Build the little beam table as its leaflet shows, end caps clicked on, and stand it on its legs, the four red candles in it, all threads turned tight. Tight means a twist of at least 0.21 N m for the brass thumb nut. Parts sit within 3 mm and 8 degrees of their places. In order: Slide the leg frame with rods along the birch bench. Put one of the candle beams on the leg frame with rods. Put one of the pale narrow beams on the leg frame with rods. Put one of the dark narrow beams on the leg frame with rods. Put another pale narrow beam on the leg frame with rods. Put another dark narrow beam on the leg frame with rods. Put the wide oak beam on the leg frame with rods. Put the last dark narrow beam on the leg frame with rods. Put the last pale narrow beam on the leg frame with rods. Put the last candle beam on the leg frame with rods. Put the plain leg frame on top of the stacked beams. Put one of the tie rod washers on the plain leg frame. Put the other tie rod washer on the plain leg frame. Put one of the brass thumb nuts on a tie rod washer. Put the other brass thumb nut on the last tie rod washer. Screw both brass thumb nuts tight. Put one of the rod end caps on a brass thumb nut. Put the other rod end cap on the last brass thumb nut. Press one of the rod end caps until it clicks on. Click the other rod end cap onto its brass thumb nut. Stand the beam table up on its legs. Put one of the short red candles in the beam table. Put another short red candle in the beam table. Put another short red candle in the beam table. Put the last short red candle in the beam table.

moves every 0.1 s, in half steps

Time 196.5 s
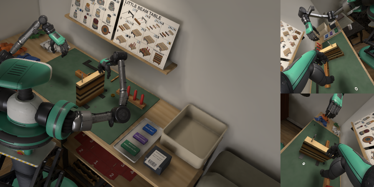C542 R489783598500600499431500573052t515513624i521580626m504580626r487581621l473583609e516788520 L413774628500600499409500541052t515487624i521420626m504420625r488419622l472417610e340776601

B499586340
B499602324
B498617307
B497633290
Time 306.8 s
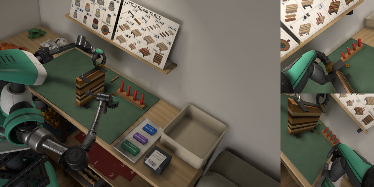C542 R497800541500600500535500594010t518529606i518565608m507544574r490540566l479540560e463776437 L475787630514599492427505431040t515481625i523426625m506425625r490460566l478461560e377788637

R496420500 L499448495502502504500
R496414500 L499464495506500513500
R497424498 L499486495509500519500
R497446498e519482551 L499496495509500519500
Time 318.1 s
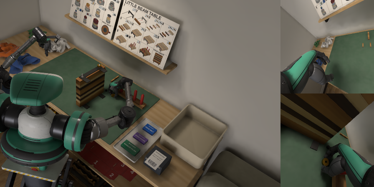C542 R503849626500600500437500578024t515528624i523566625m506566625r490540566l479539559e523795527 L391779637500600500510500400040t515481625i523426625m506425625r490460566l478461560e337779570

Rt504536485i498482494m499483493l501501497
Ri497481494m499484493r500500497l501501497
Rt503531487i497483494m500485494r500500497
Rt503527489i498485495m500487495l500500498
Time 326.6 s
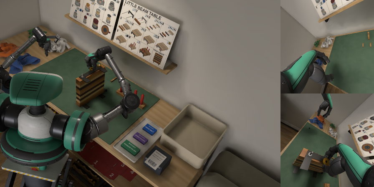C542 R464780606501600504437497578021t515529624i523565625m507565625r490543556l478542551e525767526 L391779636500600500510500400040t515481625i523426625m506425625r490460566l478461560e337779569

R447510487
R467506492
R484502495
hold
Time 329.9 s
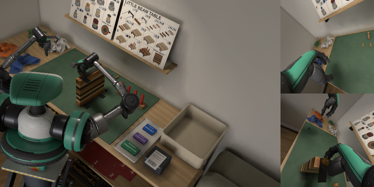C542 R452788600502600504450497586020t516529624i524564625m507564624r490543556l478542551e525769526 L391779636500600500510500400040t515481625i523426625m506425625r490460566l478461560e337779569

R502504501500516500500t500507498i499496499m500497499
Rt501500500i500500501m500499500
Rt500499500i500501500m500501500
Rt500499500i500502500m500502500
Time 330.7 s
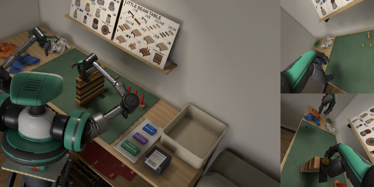C542 R452789601502600504454497589034t516522624i524572625m507571625r490542558l478541552e525768526 L391779637500600500510500400040t515481625i523426625m506425625r490460566l478461560e337779570

Rt499495500r500498507l501498506
Ri500501500r500500504l500500504
Rr500500504l500499502
Rm499501500r500500502l500500502
hold
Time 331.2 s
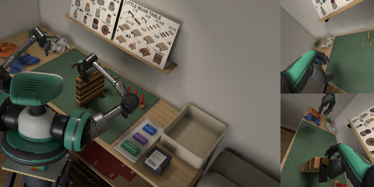C542 R452789601502600504454497589040t515519624i524574625m506574625r490541564l478540558e525768526 L391779637500600500510500400040t515481625i523426625m506425625r490460566l478461560e337779570

Rr499500502
Rr500500502l500500501
R500498500r500499501l500500501 L501498498
R500486500r500499501 L505490487
R500472500 L512480472t500501500i500499500m500499501
R501460498l501499501 L528466445e498472499
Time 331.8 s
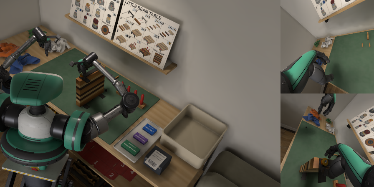C542 R452787601502600504454497589040t515519624i524574625m506574625r490540566l478540559e525767527 L392778634500600500510500400040t515481625i523426625m506425625r490460566l478461560e337779570

R502456501t500499500i500501500m500501500 L547458421e493448496
R512456514500498500500 L569458406e497430494
R527464532500494500500 L587470405e516424496
R549474559497488501500 L600482410500496500500e534414494
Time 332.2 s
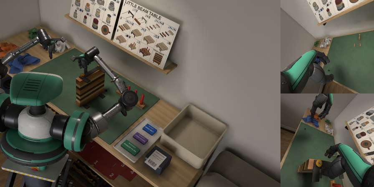C542 R455778604502600504453497588042t515518624i524575625m506575625r490540566l479539560e523765528 L404770618500600501510501400042t515482625i523425625m506424626r490460566l478461560e338767569

R563486579496482502500e488496509 L609496418498492499500e549412492
R570500590496478502500e470504531 L616508429498490499500e564414489
R570510590497476501500 L619520440497488501500e581418485
R560514580497480501500 L623524457500488500500e593416476
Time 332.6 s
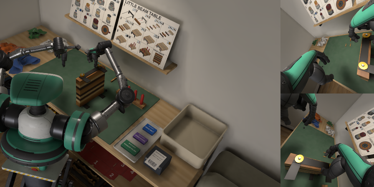C542 R468777620500600501441499581042t515518624i524575625m506575625r490540566l479539560e517765534 L427771603500600500516500401042t515482625i523425625m506424626r490460566l478461560e350750567

R549520562498486499500 L618536470500486500500e601430471
R532516540 L604538485501488498500e598462479
R519512523 L586536500499492497500e587494491
R507506511 L559528507
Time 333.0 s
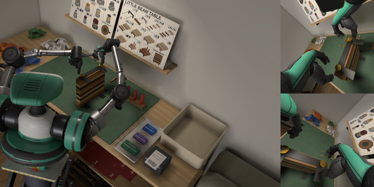C542 R475781629500600500436500577042t515518624i524575625m506575625r490540566l479539560e511765539 L448779599500600500525500403042t515482625i523425625m506424626r490460566l478461560e369741563

R504502505500500500500 L534518509500498500500
L513508505
L504502500
hold
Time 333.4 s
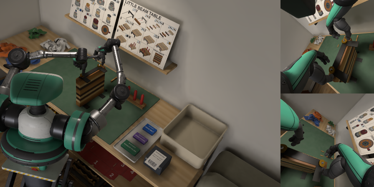C542 R476781630500600500436500576042t515518624i524575625m506575625r490540566l479539560e511765539 L452781600499600500526500403042t515482625i523425625m506424626r490460566l478461560e374742562

hold
hold
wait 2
R498498499 L499498502
L501496503
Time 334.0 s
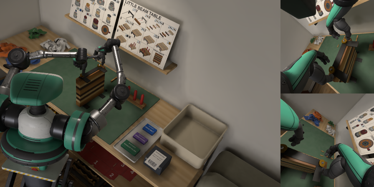C542 R476781630500600500436500577042t515518624i524575625m506575625r490540566l479539560e511765539 L452781600499600500525500403042t515482625i523425625m506424626r490460566l478461560e374742563

hold
L500498500
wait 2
R500504500t500504500i500496500m500496500 L498506499t500498500m500501500
R500512500i500498500m500499500l500500499 L497512498t500494499i500503500m500504499l501500499
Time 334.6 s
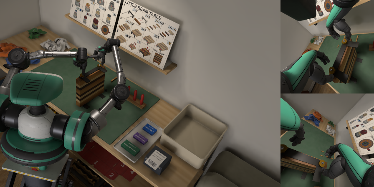C542 R476781630500600500436500577041t515519624i524574625m506575625r490540566l479539560e511765539 L452781601500600500525500403042t515481625i523425625m506425626r490460566l478461560e374742563

R501520498t500502500l500501500 L497520498t500497500i500502500m500503500l501500500
R501524498t500501500i500499500m501500500 L494524499t500497500m500502500
R501524498t501506499i500496499m500497499r500500499l500500499 L496526500498500499500t500493499i500504499m500504499r500500498l500500499
R498522499t501500500i500499500m500500501r500500501l500499500 L498524499t500498500i500501500m500502500r500500501l499500500
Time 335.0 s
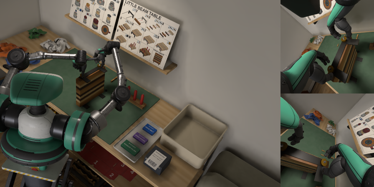C542 R476786630500600500436500577035t515522624i524571625m507573625r490540566l479539559e513768538 L451786601500600500525500403034t515476624i523428625m506428625r490460565l479461559e373744564

R500516500t500505500i500498500m500498500r500500499l500500499 L498518499t500501500i500501500m500501500r500500501l500500501
R500510500t500498501i500501501m500499501r500500501l500500501 L498510499r500500501l500500501
Rt500502500i500499500m500498500r500500499 L500504500m500499500
Rt500497500i500501500r500500501
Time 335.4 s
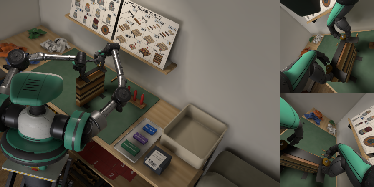C542 R476788630500600500436500577031t515524624i524570625m506571625r490540566l478539560e513769538 L451788601500600500525500403033t515477624i523429625m506429625r490460566l478461560e373745565

hold
Rt500502500i500497500m500497500 Lt500497500i500502500m500503500
Rt500504500i500495500m500495500 Lt500495500i500504500m500505500
Rm500495500 Li500504500m500505500
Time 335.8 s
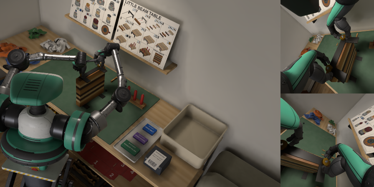C542 R476788630500600500436500577027t515526624i524567625m506568625r490540566l478539560e513769538 L451788601500600500525500403028t515474624i523431625m506432625r490460566l478461560e373745565

Rt500504500i500495500m500495500 Lt500496500i500504500m500505500
Rt500503500i500496500m500496500 Lt500501500i500504500m500504500
Rt500501500i500499500 Li500504500
Rt500504499i499498499m500498499r500500499l501500499 Lt500495499i500501500m500502499l500500499
Rt501510497i499496498m500496498r500500497l501500497 Lt501488498i500503499m500504498r500500497l501500497
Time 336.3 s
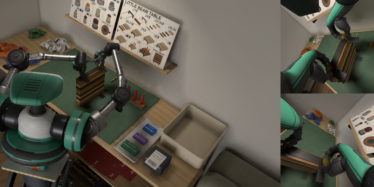C542 R476788630500600500436500577023t515527624i524565625m506564625r490540566l479539560e513769538 L451788601500600500525500403024t515474624i524435625m506436625r490460566l478461559e373745565

Rt501514496i499493498m500495497 Lt501484496i499504498m500506497
Rr500500497 Lt501486496i499505498r500500497
R500500500502500501500t501513497m500493498r500500497l501500497 Lt501486496i499507498m499508497r500500497l501500497
Lr500500497
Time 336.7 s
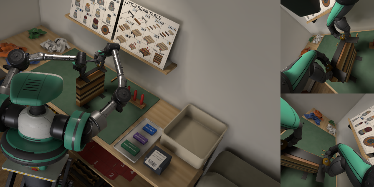C542 R476788630500600500436500576021t515529624i524564625m507564625r490540562l479539556e513769538 L451789600500600500525500403021t515472624i523435625m506436625r490460562l479461556e373745565

Rr500500497 Lr500500497
Rr500500497l500500498 Lr500500497l500500498
R500500500498526499500 L500498500500526500500
R500500500498570499500r500501497l500500498 L500498500500570500500r500499497l500499498e433508511
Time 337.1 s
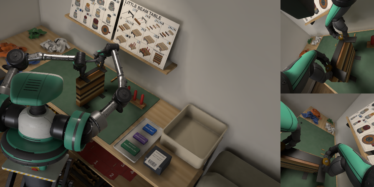C542 R476788630500600500444500583021t515529624i524564625m507564625r490540559l479539554e514769537 L451789601500600500514500401021t515472624i524436625m506437625r490460559l479461553e371746565

R498500499499606497500 L497500501500606500500
R498500499501622498500 L497498501500622500500
R500500500500624500500i499493498r499501499l500501499e478464510 L500500500500624500500m500506498r499499499l500499499e416548516
R500500500502624501500 L500500500500624500500
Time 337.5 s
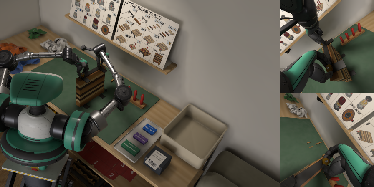C542 R476788630500600500522500598021t515529624i524564625m507564625r490541557l479540552e515764535 L451789600499600500438499422020t517472624i524436625m505437625r490459557l479459552e354752568

R500500500500624500500 L498498499498624499500
R500500500500622500500r500501499l500501499e411474548 L499498502498622499500t498487497r500499499l500499499
R500500500498608499500t501509498i499496499m499496498 L499500502499608497500t499491498i499504499m500504498
R500500500499570497500t500502500i500499500m500499500l501500500 L500500500499572497500t500498500i500501500m500501500r501500500l500501500
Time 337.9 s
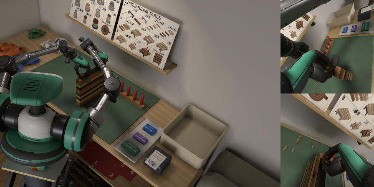C542 R476788630500600500584500554021t515528624i524564625m506564625r490542556l478541551e500759543 L451788601500600500401500487021t517471624i524435625m505436625r490458556l478458551e352764571

R500500500498520499500t500500499i500501500m500501500r500499501l500499501 L501500498498522499500t500501500i500499500m500499500r500501501l500501501
R501500498500456500500t500499500i500502500m501502500e542500481 L501498498500458500500t500502500m500499500e485474494
R501500498499410502500t501499500i500503500m500503500 L501500498500408500500t499503500i500499500m500498500
R502500497500384500500t501498500i500504500m500503500 L500498496500384500500t500503500i500498500m500497500
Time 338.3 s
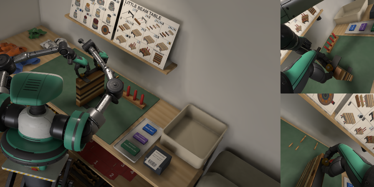C542 R476788630501600499562500579026t515525624i524566625m507566625r490541557l478540552e504759542 L451789601500600500411500455025t517474624i524433625m505435625r490459557l478459552e350761571

R501500498500376500500t500498500m500503500e580526455 L502498497501378498500
R500500500502374501500m500503500r500500501 L503498499501376498500
R500496500501374503500t500502500i499499500m500498500r500499509l501499507 L502498501501376498500t498497500i500501500m501502500r500501507l501501506
R500500500501376503500t500506500i499496500m500495500 L501504498500378500500t498494500i500505500m501505500r500501509l501502508e592456482
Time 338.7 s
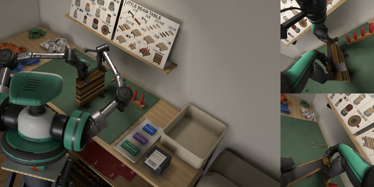C542 R476788629501600499482501598028t515525624i524568625m507568625r490540562l478539556e516765535 L451789600501600500474500403027t516474624i524432625m506433625r490460561l478460555e357749567

R501498503501382503500 L502500501500382500500
R499500502502414504500t500505500i500496500m500499500 L500500500499414502500t500498500i499500500m500501500
R497496501502452504500t500503499i500499500m499498499 L501498498499452502500t502493498i499500499m500501499r500499500l500499500
R497498498502482501500t500508498i500497499m499496498r500501498l500501499e496496502 L499498497t503487496i499503499m500504498r500500497l501500497
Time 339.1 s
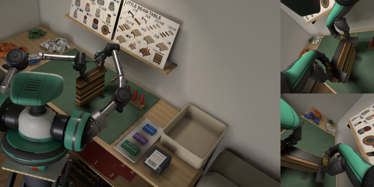C542 R476788630500600500436500577023t516528625i524566626m506565625r490540566l479539559e514770538 L451789601500600500524500403023t514473625i523435625m506436625r490460566l479461559e371745564

R497498498500498500500r500500497l501500497 L499498497500498500500t503484495i499505498m500506497
R500498500500538500500t500509498 L500498500500536500500t502486496r500500497l501500497e466502506
R500500500498584499500t501509497i499497499m500496498r500500497l501501497 L500498500499582502500i499506498m499507497r500500497l501500497
R498498499499616497500t501510497r500500497l501500498 L500498500499614502500i500506499r500500497e404526517
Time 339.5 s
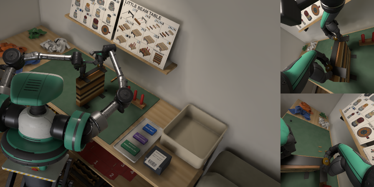C542 R476789629500600500466501594021t515529624i524566625m506565625r490540562l479540556e516768535 L451789600499600500491500400021t515471624i523435624m506437625r490460562l479461556e366746566

R497498501501624498500t501510497i499495499m500495498l500500498 L499498502498624499500m500506498r500500497l500500498
R499498502502622501500t501512497m500494498r500500497l500500498 L500498500498624499500r500500497l500500498
R502500501502620501500l500500498 L500498500498622499500e446560517
R502498501500620500500t502513496i499494498m500494498r500501497l500501498 L500498500500620500500t499487497r500499498l500499498
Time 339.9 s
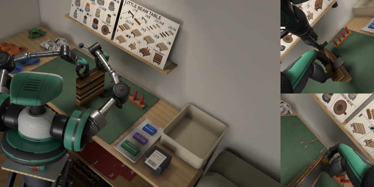C542 R476789630500600500546500589021t515529624i524564625m506564624r490540559l479540553e512761537 L451789601499600500420499440020t516471624i524435625m506437625r490460559l479461553e351755569

R500498500498620499500t502514496l500501498 L500498500498620499500
R500498500498602499500t501508498i499497499m500497499r500500499l500500499 L500498500499602497500t499493498i499503499m500504499
R500498500499564497500t500501500i500500501m500499500r500499501l500499501 L500498500499564497500t500500499i500501500m500501500r500501501l500501501
R501498498499508497500t500499500i500501500m500501500e490492501 L501498498501508498500t500501500i500499500m500499500l500501501
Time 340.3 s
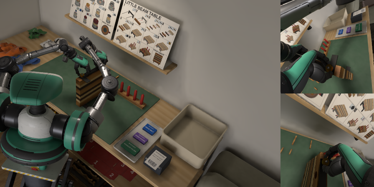C542 R476788630500600501587499549022t514527624i524565625m506564625r490540559l478540553e497759545 L451789601500600500400500493022t516472624i524434625m506436625r491460558l479461553e353765572

R504498498498446499500t501499500i500502500m500502500 L502498497500446500500t500502500i500499500m500498500e482468492
R502500497497402501500t501499500i500503500m500503500 L502500497500402500500t500502500i500498500m500498500
R502498497499384502500t500498500i500504500m500503500 L502498497498384499500t500503500i500498500m500497500
R501500498499380502500i500502500e577530457 L501500498498382499500i500498500
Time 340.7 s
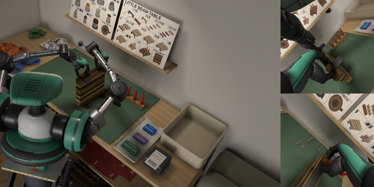C542 R476788629501600499541500591027t515525624i524568625m506567625r490540559l478539553e509760539 L451789600500600499424500435028t515475624i524432625m506433625r491461559l479461553e350757569

R500500500502378501500i500501500m500502500r500500502l501500502 L501500498500380500500m500497500r500500502l501500502e546434481
R500500500502376501500t500503500i500499500m500499500r500501507l500500506 L500500500500376500500t500498500i500502500m500503500r499499507l500500507
R500498500501378503500t500506500i500497500m500496500 L501498498502378501500t500495500i500505500m500505500l500500506
R502498501501384503500i500496500l500500504 L503498499502384501500e601466478
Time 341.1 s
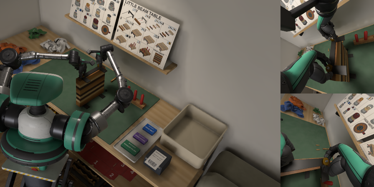C542 R476788630501600500460501592024t515528625i524567625m506566625r490540565l478539559e517767535 L451789600501600500496500400024t515473624i524434625m506435626r490460565l478461559e362746566

R499500502501418503500m500496500 L501498498502418501500t499500500i500502500m500501500r500500502
R497500501502462501500t500502499i500499500m501500500 Lt500496499i499501500m500502499r501500500
R498498499500526500500t501508498i499498499m500499499r500500499l500500499 L498500499499524502500t502490498i499503499m500504498r500500497l501500498
R498500499500578500500t501514496i499495498m500497498r500500497l501500497e524478475 L498500499499578502500t503486496i499505498m500506497
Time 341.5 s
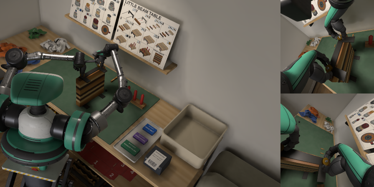C542 R476789630500600500450500586022t515529624i524566625m506565625r490541566l479539559e515769537 L451789601500600500509500400022t515472624i524436625m506436625r490460564l479461558e370744564

R498500499500612500500t501515496m500495498 L498500499500612500500r500500497l501499497
R497498501500620500500i499494498m500494498r500500497 L498498499500622500500t500486496i499506498m500507498r500500497l501500497
R499500502500622500500r500500497l501500498 L499500502498622499500e421554516
R499500502500622500500i499494499l500500498 L499500502498622499500t499488497i499508498r500500497l500500498
